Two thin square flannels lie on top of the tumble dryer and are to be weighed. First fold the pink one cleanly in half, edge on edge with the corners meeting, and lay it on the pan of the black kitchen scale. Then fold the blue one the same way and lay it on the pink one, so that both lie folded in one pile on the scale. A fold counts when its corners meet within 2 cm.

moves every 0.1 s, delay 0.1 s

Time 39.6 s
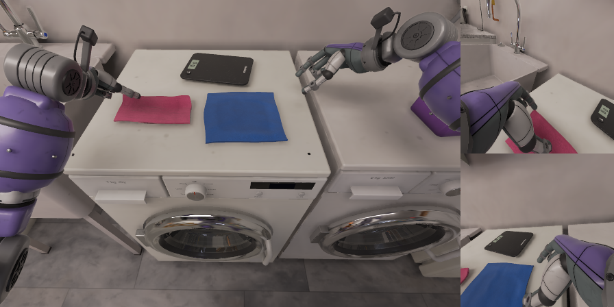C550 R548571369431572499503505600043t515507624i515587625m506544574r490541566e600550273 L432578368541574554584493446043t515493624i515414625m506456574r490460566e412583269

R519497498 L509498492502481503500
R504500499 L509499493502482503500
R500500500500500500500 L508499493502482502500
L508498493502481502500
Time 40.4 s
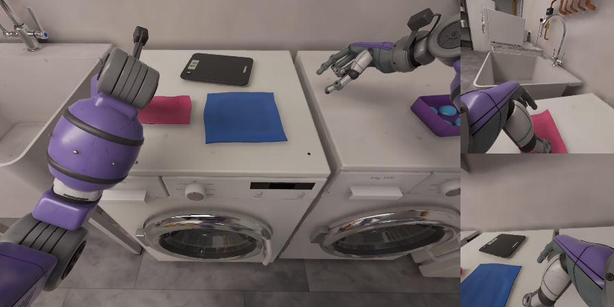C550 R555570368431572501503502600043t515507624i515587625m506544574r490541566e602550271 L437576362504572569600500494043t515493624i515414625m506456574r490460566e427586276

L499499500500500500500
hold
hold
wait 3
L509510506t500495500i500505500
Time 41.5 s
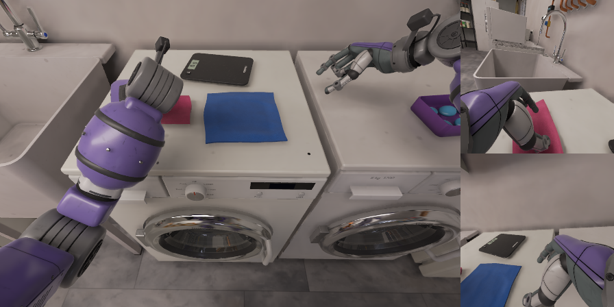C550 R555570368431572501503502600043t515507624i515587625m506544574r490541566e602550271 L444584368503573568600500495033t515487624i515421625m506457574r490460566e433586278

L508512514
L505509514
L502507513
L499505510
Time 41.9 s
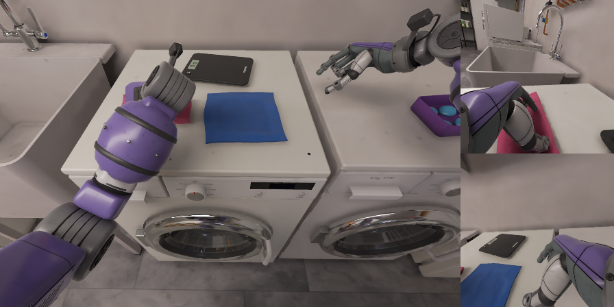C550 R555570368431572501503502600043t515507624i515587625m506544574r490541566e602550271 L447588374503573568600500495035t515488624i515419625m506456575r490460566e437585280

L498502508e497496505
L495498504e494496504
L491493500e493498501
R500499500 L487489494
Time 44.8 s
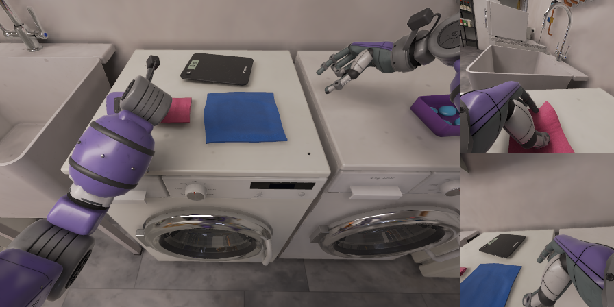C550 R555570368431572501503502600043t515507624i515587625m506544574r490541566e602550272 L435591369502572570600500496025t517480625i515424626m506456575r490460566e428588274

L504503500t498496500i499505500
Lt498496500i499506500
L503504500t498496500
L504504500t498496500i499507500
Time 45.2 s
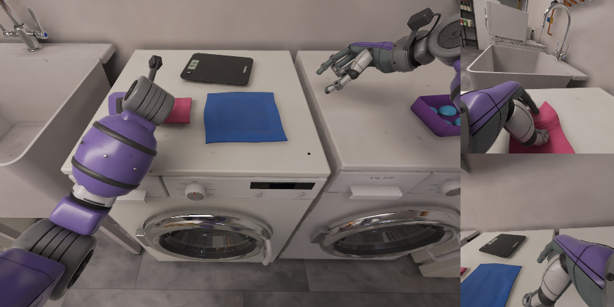C550 R555570368431572501503502600043t515507624i515587625m506544574r490541566e602550272 L436591369502572570600500496020t517476625i515427626m506456575r490460566e429588274

L504504500t498495500i500507500
L504504500t498495500i500508500
L504504500t498495500i500509499
L504504500t498495500i500510499
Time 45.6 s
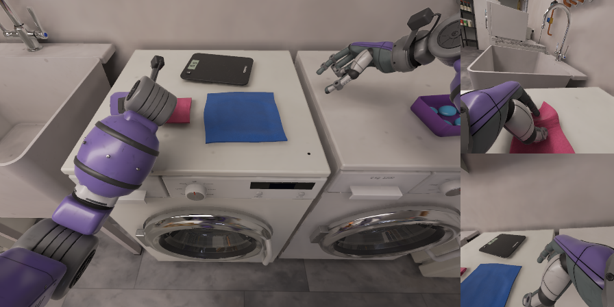C550 R555570368431572501503502600043t515507624i515587625m506544574r490541566e602550272 L437591369502572570600501496012t517472625i515433627m506456575r490460566e430588274

L504504500t498495499i500510499
L504504500t498494499i500506499
L504504501t498494499i500502499
L504504501
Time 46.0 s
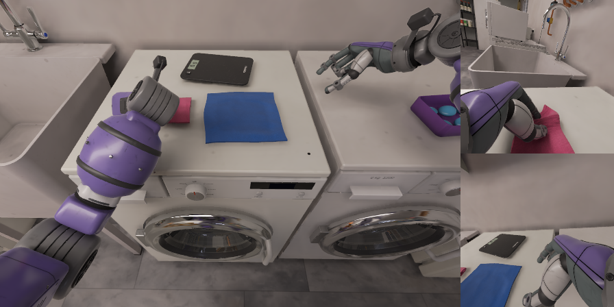C550 R555570368431572501503502600043t515507624i515587625m506544574r490541566e602550272 L439591369502572570600501496005t517468625i515438626m506456575r490460566e430588274

L504504500t498495500
Lt498495500
Lt498495500
Lt498494499
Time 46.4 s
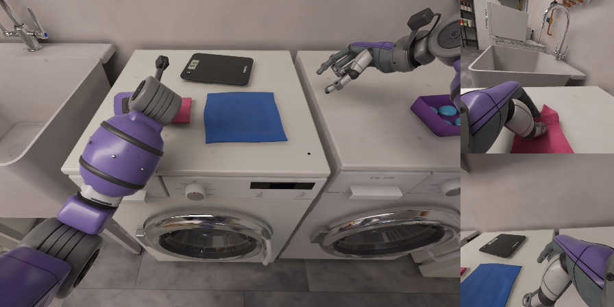C550 R555570368431572501503502600043t515507624i515587625m506544574r490541566e602550272 L439591369502572570600500496003t517464625i515436626m506456575r490460566e431588274

Lt498493499
Lt498496499
Lt499480492i503521493m500500498r500500498
Lt502465482i507536483m500500497r500500497
Lt504456472i509544473
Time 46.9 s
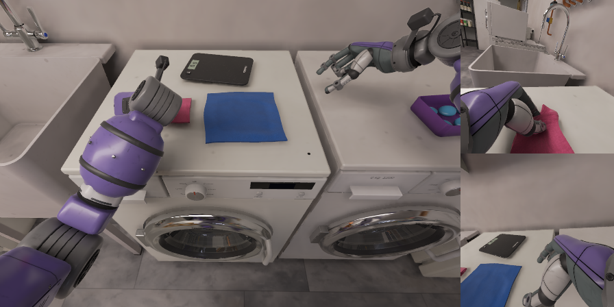C550 R555570368431572501503502600043t515507624i515587625m506544574r490541566e602550272 L440591369502572570600500496000t518460625i515439626m506456574r490460566e431588274

Lm500500497r500500497
Li509541474m500500497r500500497
Lt504459474m500500497
Lm500500497r500500497
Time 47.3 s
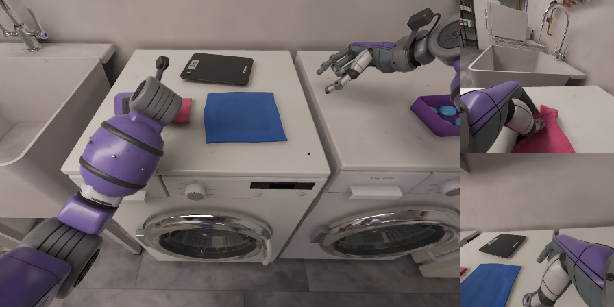C550 R555570368431572501503502600043t515507624i515587625m506544574r490541566e602550272 L440591369502572570600501496000t518458624i516440625m506455570r490460562e431588274

Lm500500497
Lm500500497r500499497
Lm500500497r500499497
Lm500500497
Lm500500497r500499498
Lm500500497
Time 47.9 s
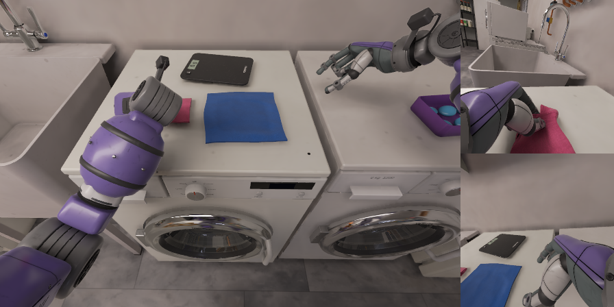C550 R555570368431572501503502600043t515507624i515587625m506544574r490541566e602550272 L440591369502572570600501496000t518458624i516440625m506455565r490459557e431588274

L502499501r500499499
L503493501r500499499
L503487501
L503483501
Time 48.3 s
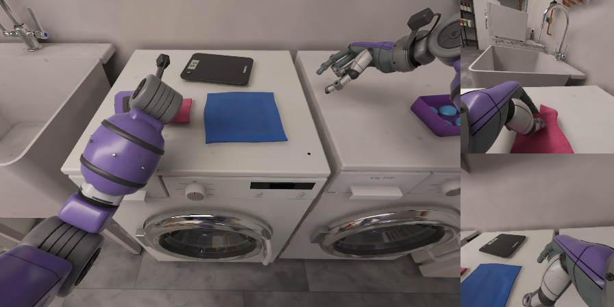C550 R555570368431572501503502600043t515507624i515587625m506544574r490541566e602550271 L440589369502572569600500496000t518458624i516440625m506455563r490457556e432587276

L504483501
L504483501e500493509
L502488500
L500495500
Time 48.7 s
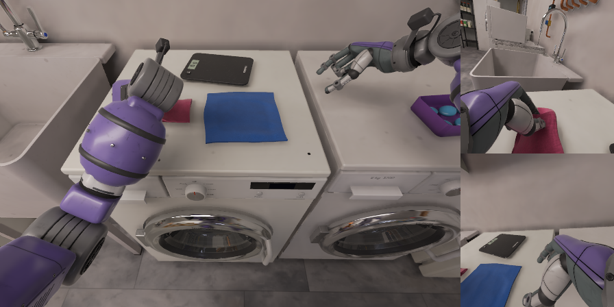C550 R555570368431572501503502600043t515507624i515587625m506544574r490541566e602550271 L442583369503572569600500496000t518458624i516440625m506455563r490457555e433585278

hold
hold
hold
R500499500 L500499500
Re501503501 Le501503503
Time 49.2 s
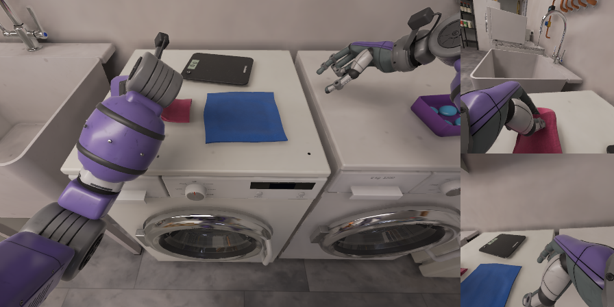C550 R555570368431572501503502600043t515507624i515587625m506544574r490541566e602550271 L442581369503572569600500496000t518458624i516440625m506455563r490457555e432585279

Re501506502 Le501507505
Re502509502 Le500510507
Re502509503 L500498500e500510508
Re502510503 Le501511509
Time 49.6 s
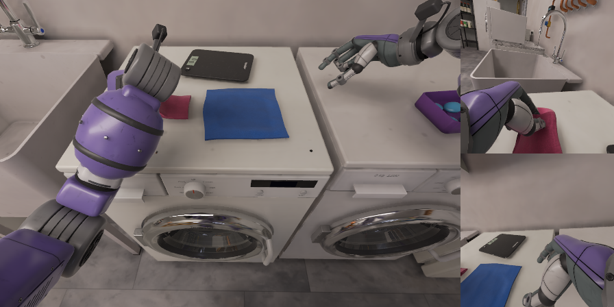C550 R555564367431572501503502600043t515507624i515587625m506544574r490541566e603548271 L442576368503572569600500496000t518458624i516440625m506455563r490457555e432583280

Re502510503 Le501511509
R500500500e502510503 L501500500e501510509
R500500500e501508503 Le500508507
R500501500e501506502 L500501500e500506504
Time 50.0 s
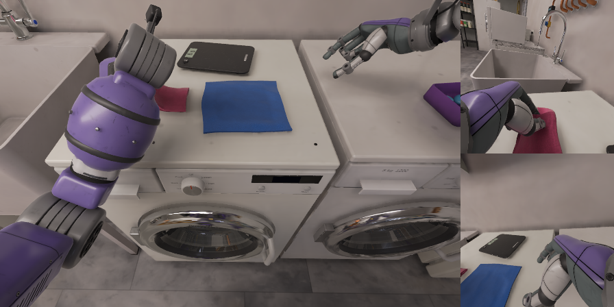C550 R555558366431572501503502600043t515507624i515587625m506544574r490541566e603545271 L442569367503572569600500496000t518458624i516440625m506455563r490457555e433580283

Le500503502
hold
hold
hold
L509490501501503501500
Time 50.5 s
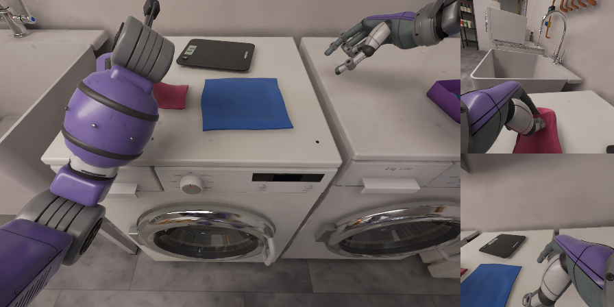C550 R555556365431572501503502600043t515507624i515587625m506544574r490541566e604545271 L442568366503572569600500496000t518458624i516440625m506455563r490457555e433580283

L517479503501506502500
L521474504501507503500
L522474504501507503500
L523475506502507502500
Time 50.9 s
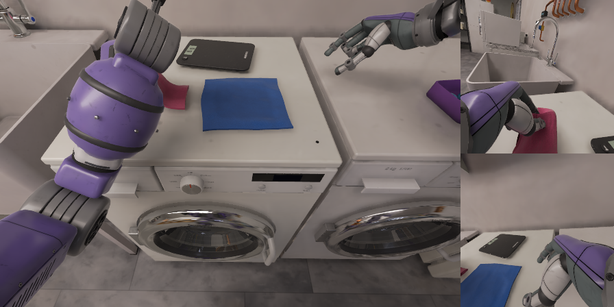C550 R555556365431572501503502600043t515507624i515587625m506544574r490541566e603545271 L449559368506571570599504488000t518458624i516440625m506455563r490457555e436576288

L524474508502508502500
L527474510502508502500e512482515
L528475512502507502500e514480515
L530476514502506502500e517480514
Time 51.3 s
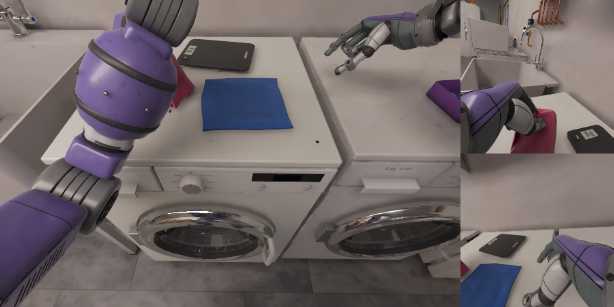C550 R555556365431572501503502600043t515507624i515587625m506544574r490541566e604545271 L460548371511570571597507478000t519458624i516440625m506455563r490457555e442568294

L532479516501506501500
L535483518501506501500
L537489520501505501500
L539494522501504501500
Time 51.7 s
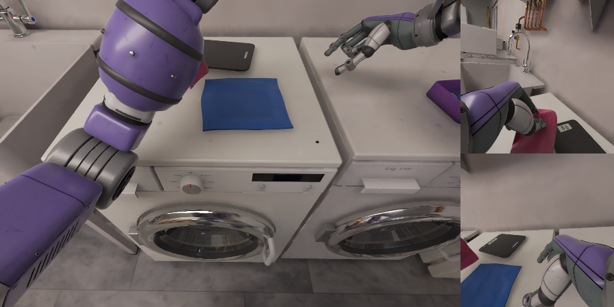C550 R555556365431572501503502600043t515507624i515587625m506544574r490541566e604545271 L474540379516569571595510470000t519458624i516441625m506455563r490457555e452560299

L541497523501504501500e523477508
L542499524501504501500e516470509
L542500524501504501500e515465509
L542500524501504500500e520462507
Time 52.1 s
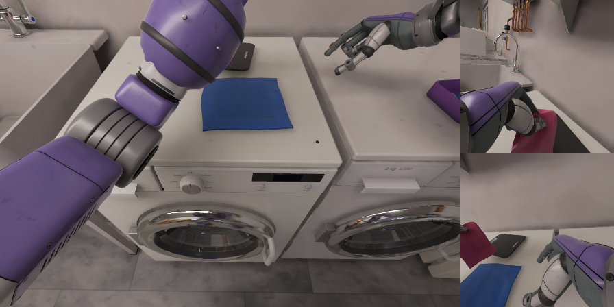C550 R555556365431572501503502600043t515507624i515587625m506544574r490541566e604545271 L492539389518569570593512465000t519458624i516441625m506455563r490457555e462547302

L541500524501503500500e526459503
L535499521501503500500e528462499
L529499517501503500500e530467495
L525500515e536467488
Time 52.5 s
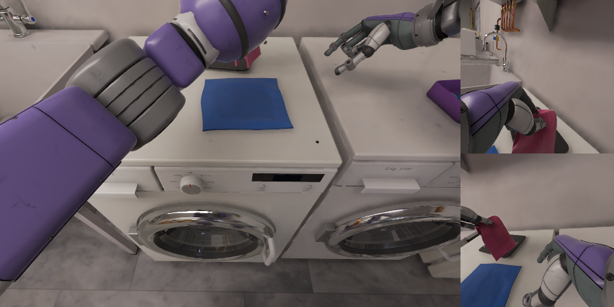C550 R555556365431572501503502600043t515507624i515587625m506544574r490541566e603545271 L509538398520568570591514461000t520458624i516441625m506455563r490457555e474531302

L517499510501501500500
hold
hold
hold
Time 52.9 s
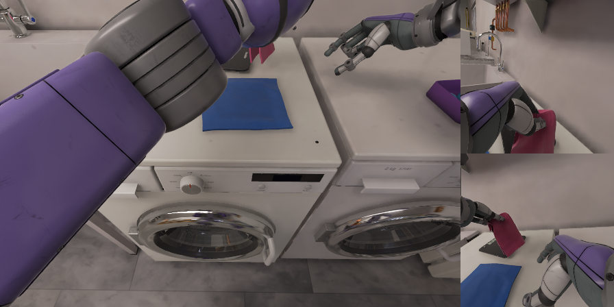C550 R555557365431572501503502600043t515507624i515587625m506544574r490541566e603545271 L514538401521568571590514460000t520458624i516441625m506455563r490457555e482525299

hold
L495511504501501502500
L489522507502501504500e490511506
L486527509502500505500e488509505
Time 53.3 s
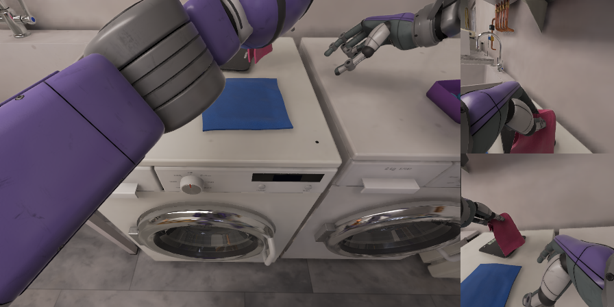C550 R555557365431572501503502600043t515507624i515587625m506544574r490541566e603545271 L513542403520567571590517459000t520458624i516441625m506455563r490457555e479528300

L486525508502500505500e488508505
L484524507502500505500e487510506
L482522508502500505500e487510504
L480523508502500505500e487513503
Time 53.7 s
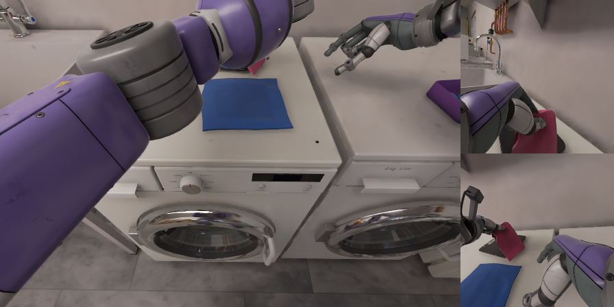C550 R555557365431572501503502600043t515507624i515587625m506544574r490541566e603545271 L507551405515566573589524460000t520458624i516440625m506455563r490457555e475530301

L480523508502500505500e488514502
L480521507502500505500
L480518507502500504500
L479515508
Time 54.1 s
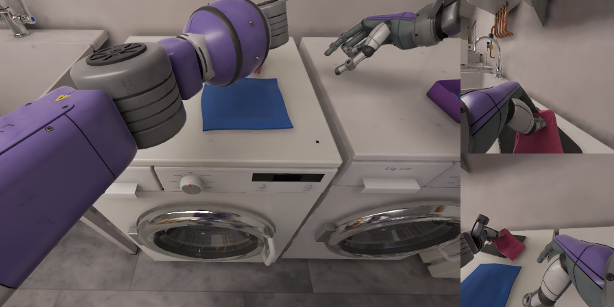C550 R555556365431572501503502600043t515507624i515587625m506544574r490541566e604545271 L499560409510565575586532461000t520458624i516440625m506455563r490457555e471535303

L479514508501500501500
L479512508500500500500
L480511508499500499500
L483511507498500495500
